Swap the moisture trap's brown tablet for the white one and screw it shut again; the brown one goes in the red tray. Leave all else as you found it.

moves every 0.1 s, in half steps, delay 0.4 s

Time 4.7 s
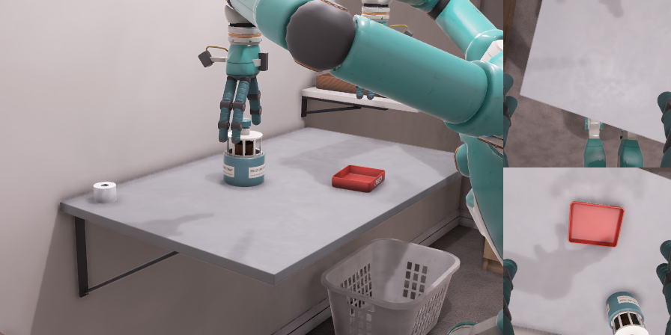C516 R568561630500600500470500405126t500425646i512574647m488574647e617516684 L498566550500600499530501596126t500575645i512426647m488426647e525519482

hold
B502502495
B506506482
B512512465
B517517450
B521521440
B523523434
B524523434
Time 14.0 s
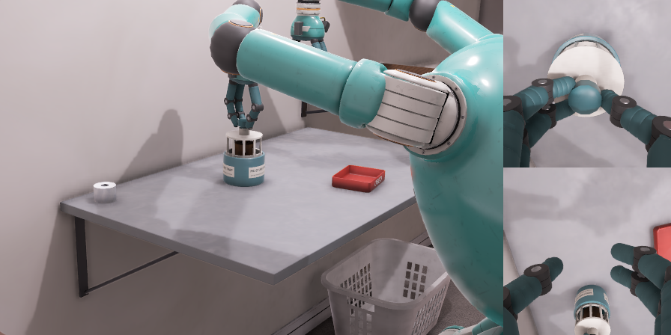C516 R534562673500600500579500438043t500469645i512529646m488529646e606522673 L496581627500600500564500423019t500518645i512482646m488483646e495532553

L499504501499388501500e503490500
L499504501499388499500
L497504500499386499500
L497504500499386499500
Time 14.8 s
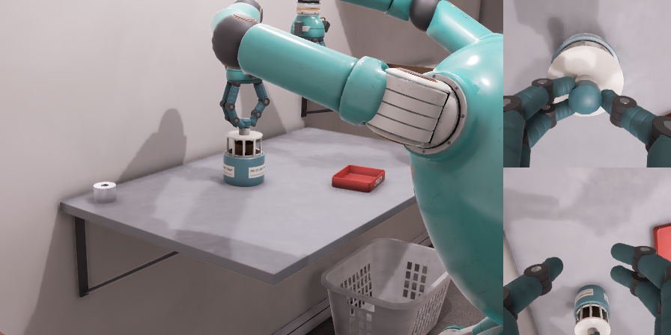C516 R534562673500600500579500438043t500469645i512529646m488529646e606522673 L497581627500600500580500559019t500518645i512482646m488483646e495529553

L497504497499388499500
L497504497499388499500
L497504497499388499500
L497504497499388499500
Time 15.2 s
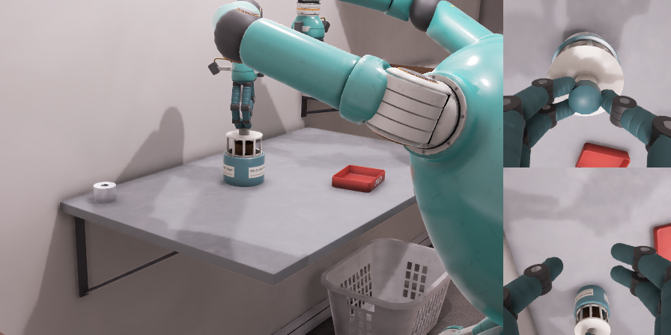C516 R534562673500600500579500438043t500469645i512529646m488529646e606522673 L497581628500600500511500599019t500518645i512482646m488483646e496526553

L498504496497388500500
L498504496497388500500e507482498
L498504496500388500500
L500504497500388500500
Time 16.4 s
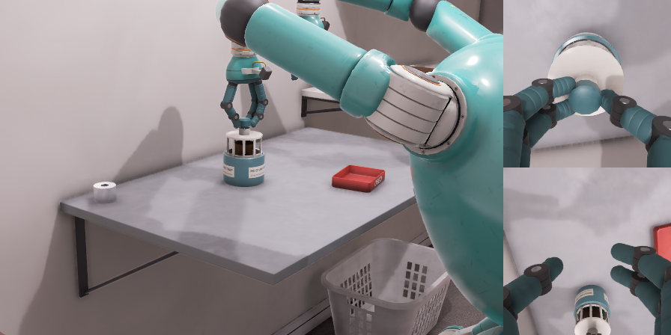C516 R534562673500600500579500438043t500469645i512529646m488529646e606522673 L496580627500600500429500429019t500518645i512482646m488483646e499519553

hold
L500502500499500501500t500481492i500515494m500513495
Lt500494498i500505499m500504499
Lt500501500i500499500m500499500
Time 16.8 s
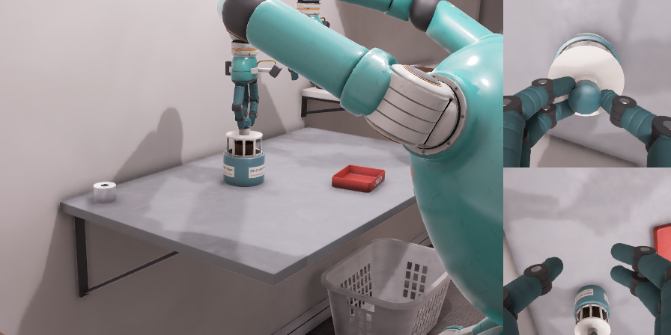C516 R534562673500600500579500438043t500469645i512529646m488529646e606522673 L496580627500600501475501403019t500518645i512482646m488483646e500517553

L500500500500504500500t500502500i500498500m500498500
L500500500500526500500t500503500i500497500m500497500
L500498500500556500500t500503500i500496500m500496500e500500500
L500498500500584500500t500505500i500495500m500494500
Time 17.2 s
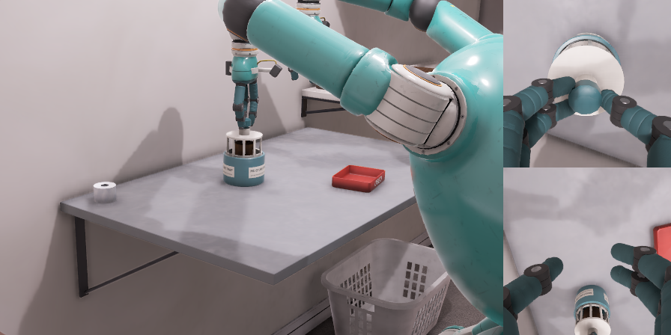C516 R534562673500600500579500438043t500469645i512529646m488529646e606522673 L496580627500600500476500403020t500519645i512481646m488483646e500517553

L500496500500602500500
L499498501500612500500
L499498501500614500500
L500500500501614501500
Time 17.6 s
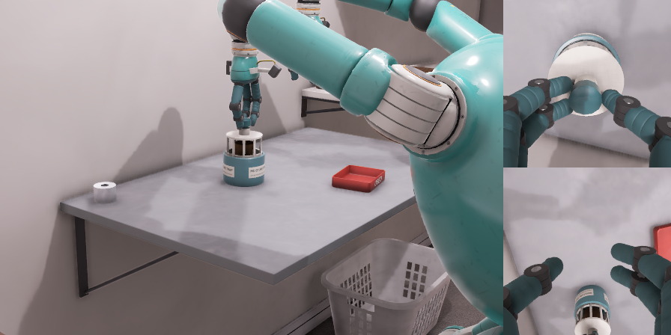C516 R534562673500600500579500438043t500469645i512529646m488529646e606522673 L496580627500600500457500410026t500522645i512478646m488480646e500517553

L501498501501614501500t500501500m500499500
L501498501500614500500
L501500501500614500500
L500502500501614501500
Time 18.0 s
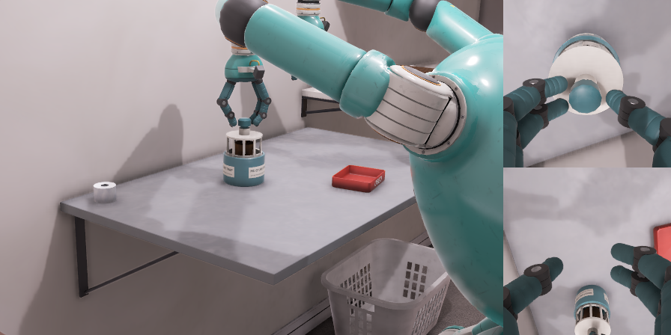C516 R534562673500600500579500438043t500469645i512529646m488529646e606522673 L496580627500600500405500468034t500526645i512474646m488475646e499520553

L500502500501614501500e497506500
L501500501500614500500
L501498501500614500500
L500500500501614501500
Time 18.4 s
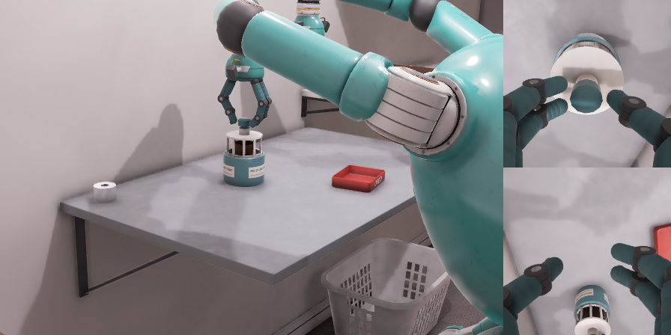C516 R534562673500600500579500438043t500469645i512529646m488529646e606522673 L496579627500600500413500549036t500527645i512474646m488475646e497523553

L500500500501614501500
L501500499501614501500
L501500499500614500500
L500502500500614500500
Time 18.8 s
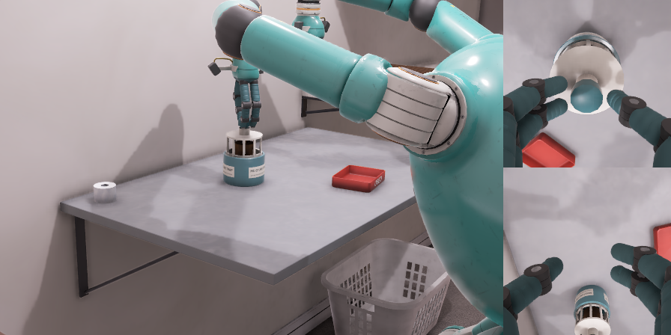C516 R534562673500600500579500438043t500469645i512529646m488529646e606522673 L496579628500600500479500598036t500527645i512474646m488474646e497526553

L500500500501612501500e499502499
L501500499501612501500
L500500497500614500500
L500502500500614500500
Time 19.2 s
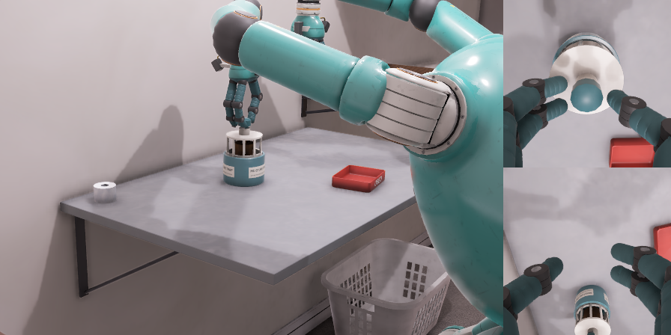C516 R534562673500600500579500438043t500469645i512529646m488529646e606522673 L496579627500600500559500581036t500527645i512474646m488474646e496528553

L500500500501614501500
L499500499501614501500
L499500499500614500500
L500500500500614500500
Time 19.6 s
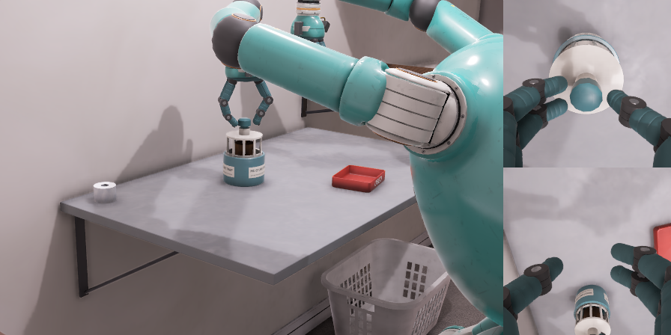C516 R534562673500600500579500438043t500469645i512529646m488529646e606522673 L497580627500600500599500511036t500527645i512474646m488474646e495529553

L500500500500610500500
L499500499500594500500
L500500500500572500500
L500500500501542501500e500494500
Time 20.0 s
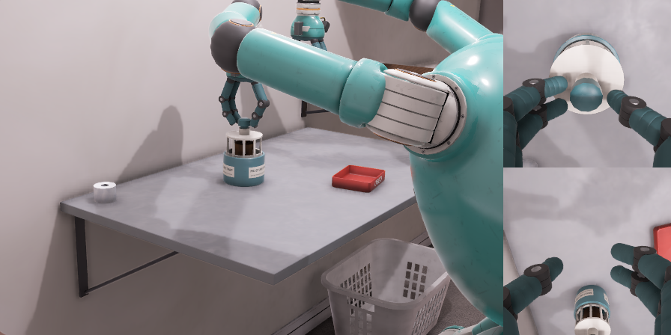C516 R534562673500600500579500438043t500469645i512529646m488529646e606522673 L496580627500600500574500433036t500527645i512474646m488474646e495532553

hold
L500498500500502500500
hold
Lt500497500i500503500m500503500
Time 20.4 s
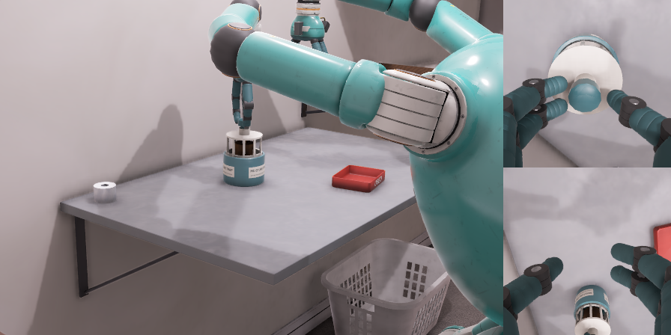C516 R534562673500600500579500438043t500469645i512529646m488529646e606522673 L496579627500600500514500401036t500527645i512474646m488474646e495533554

L500502500t500496500i500504500m500504500
L500504500i500504500
Lt500496500i500504500m500504500
L500502500500496500500t500496500i500504500m500504500
L500502500500472500500t500496500i500504500
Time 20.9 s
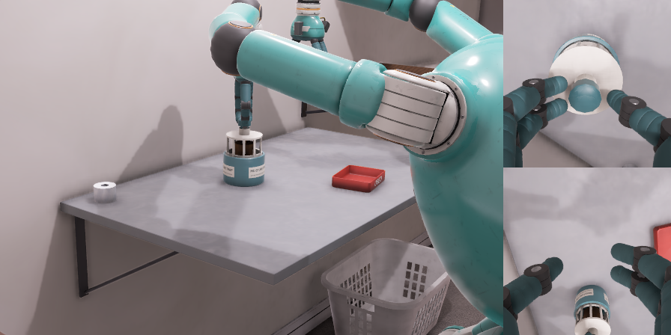C516 R534562673500600500579500438043t500469645i512529646m488529646e606522673 L496579627500600500507500400035t500527645i512475646m488475646e495532554

L500502500500444500500t500496500i500504500m500504500
L500502500500416500500t500494498i500504499m500505499
L500504500499398499500t500486494i500510496m500511496
L500504500499388499500t500478490i500516494m500516494
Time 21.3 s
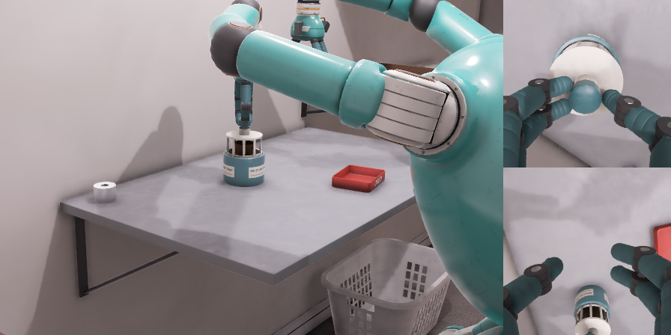C516 R534562673500600500579500438043t500469645i512529646m488529646e606522673 L496580627500600500509500400025t500522645i512479646m488479646e495532554

L500504500500386500500t500478489i500517493m500516493
L499504501500386500500t500478489i500517493m500516494
L499502501499386499500e504486498
L499502501499386499500
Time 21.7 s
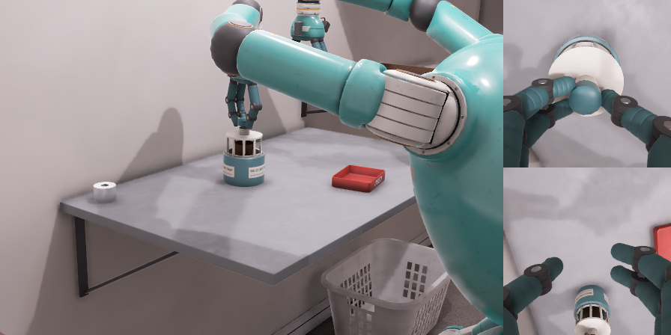C516 R534562673500600500579500438043t500469645i512529646m488529646e606522673 L497580627500600500561500421020t500519645i512482646m488482646e495532554

L497502500499386499500
L497502500500384500500
L497502500500384500500
L499502499499386499500
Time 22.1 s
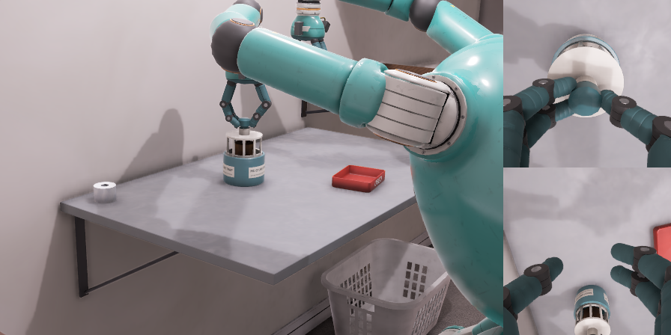C516 R534562673500600500579500438043t500469645i512529646m488529646e606522673 L497581627500600500600500492018t500518644i512483645m488483645e495530554

L499502499499386499500
L499502499499386499500
L499502499500386500500
L499502499500386500500
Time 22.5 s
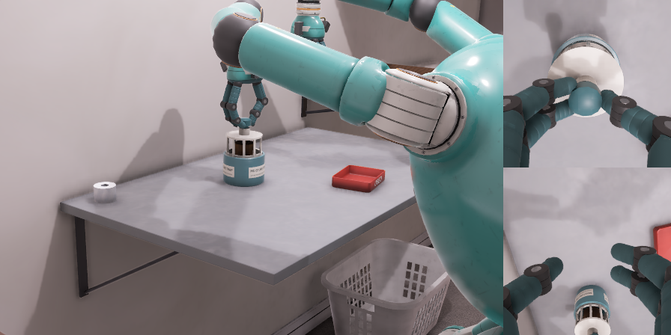C516 R534562673500600500579500438043t500469645i512529646m488529646e606522673 L497581628500600500572500570018t500518644i512483645m488483645e496529553

L499502499499386499500e505482497
L499502499499386499500
L499502499500386500500
L500502497500386500500
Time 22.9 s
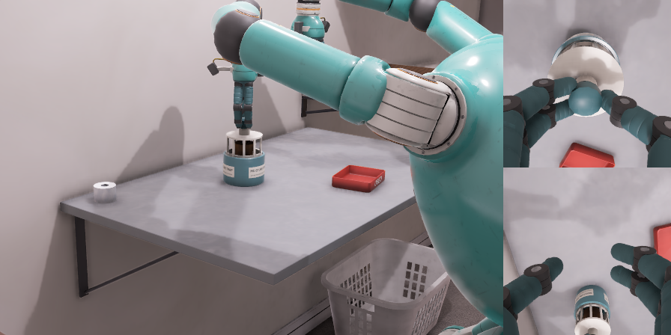C516 R534562673500600500579500438043t500469645i512529646m488529646e606522673 L496581628500600500496500600018t500518644i512483645m488483645e496527554

L500502497500386500500
L500502497499386499500
L500502497499386499500
L501502499500386500500
